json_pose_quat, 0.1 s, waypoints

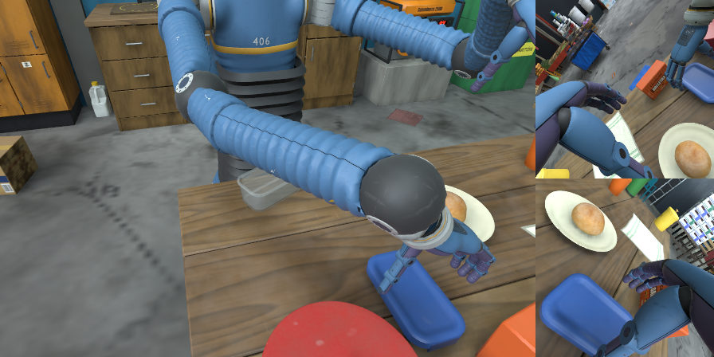R 995 40 72, 0 5 -100, -1 100 5, 116, tips 15 -27 139, 23 111 142, 6 111 142, -11 112 137. L 854 233 284, 0 0 -100, -100 0 0, 116, tips 15 27 139, 23 -111 142, 6 -111 142, -10 -112 137. Camera 1232 -283 505, -76 21 -61, 26 96 1
{"right": {"position": [0.995, 0.040, 0.072], "rotation": [0.001, -0.003, 1.000, 0.025], "gripper": 0.116, "thumb": [0.015, -0.027, 0.139], "index": [0.023, 0.111, 0.142], "middle": [0.006, 0.111, 0.142], "ring": [-0.011, 0.112, 0.137]}, "left": {"position": [0.854, 0.233, 0.284], "rotation": [0.001, 0.707, -0.707, -0.001], "gripper": 0.116, "thumb": [0.015, 0.027, 0.139], "index": [0.023, -0.111, 0.142], "middle": [0.006, -0.111, 0.142], "ring": [-0.010, -0.112, 0.137]}}

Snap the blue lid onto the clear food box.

{"right": {"position": [0.995, 0.040, 0.066], "ring": [-0.011, 0.110, 0.137]}, "left": {"position": [0.854, 0.232, 0.284], "rotation": [0.000, 0.707, -0.707, -0.001]}}
